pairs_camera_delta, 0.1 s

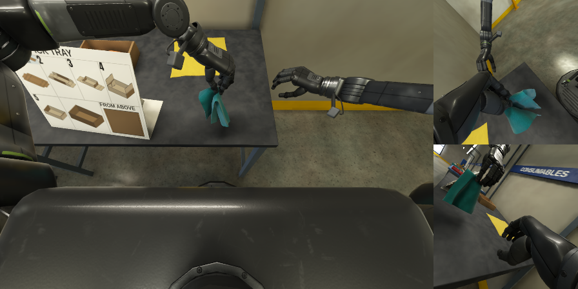R 233 -204 589, -50 4 86, -70 -61 -38, 29, tips 15 25 124, 21 69 125, 4 69 125, -13 70 121, -28 72 109. L 9 -170 486, 0 39 92, -100 -2 1, 0, tips 15 -37 125, 21 -50 126, 3 -51 126, -13 -47 122, -28 -49 109. Base. Head 0 66. Camera 572, 0 -39 -92

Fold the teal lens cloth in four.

R: position x=+0 y=+0 z=+0 thumb thumb_x=+0 thumb_y=+0 thumb_z=+0 little little_x=+0 little_y=+0 little_z=+0 | L: position x=+0 y=-1 z=-1 rotation rx=-0.1 ry=+0.0 rz=+0.0 thumb thumb_x=+6 thumb_y=-43 thumb_z=-25 index index_x=-3 index_y=+25 index_z=-12 middle middle_x=+2 middle_y=+12 middle_z=-7 ring ring_x=+0 ring_y=-1 ring_z=+0 little little_x=+0 little_y=-1 little_z=+0 | base forward=+0 left=+0 turn_left=+0.0
